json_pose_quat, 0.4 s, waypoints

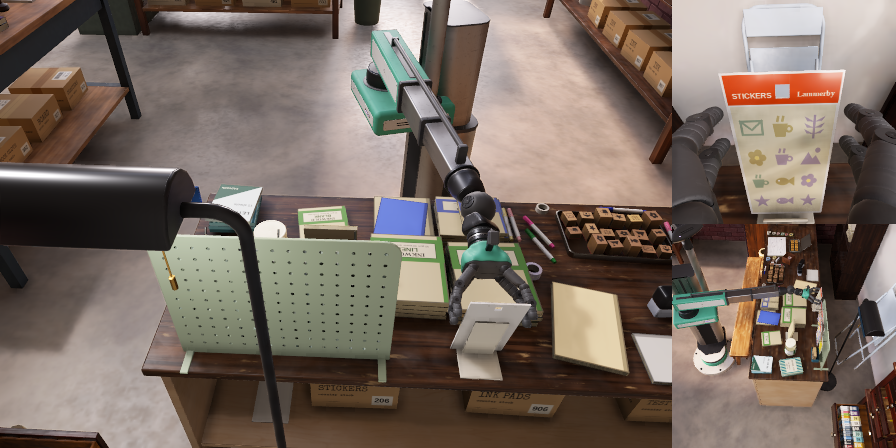R 174 1072 150, 26 93 -24, 96 -27 0, 118, tips 18 -67 146, 18 67 146, -18 67 147, -18 -67 146. Camera 580 1567 888, -16 -73 -67, -98 22 0
{"arm": {"position": [0.174, 1.072, 0.150], "rotation": [0.371, -0.628, -0.475, -0.491], "gripper": 0.118, "thumb": [0.018, -0.067, 0.146], "index": [0.018, 0.067, 0.146], "middle": [-0.018, 0.067, 0.147], "ring": [-0.018, -0.067, 0.146]}}

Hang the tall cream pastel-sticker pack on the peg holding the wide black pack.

{"arm": {"position": [0.174, 1.072, 0.149], "rotation": [0.373, -0.627, -0.474, -0.493], "gripper": 0.107, "thumb": [0.018, -0.062, 0.146], "index": [0.018, 0.060, 0.147], "middle": [-0.018, 0.060, 0.147], "ring": [-0.018, -0.060, 0.146]}}
